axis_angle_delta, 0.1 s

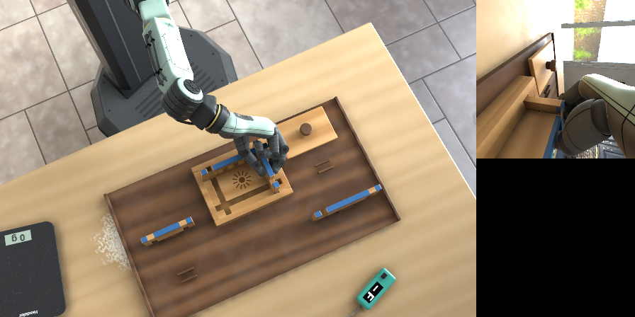R 610 -127 82, 72 -29 -63, 40 92 2, 9, tips 18 42 149, 31 70 151, 8 71 150, -14 52 68. Base. Camera 783 -400 1315, -18 19 -96, 72 69 0

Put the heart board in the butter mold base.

position: 0.0 0.0 1.4; gripper: 1.0; thumb: 0.0 0.0 -0.1; index: 0.0 0.0 0.0; middle: 0.0 0.0 0.0; ring: 0.0 0.0 0.0
base: 0.0 0.0 0.0
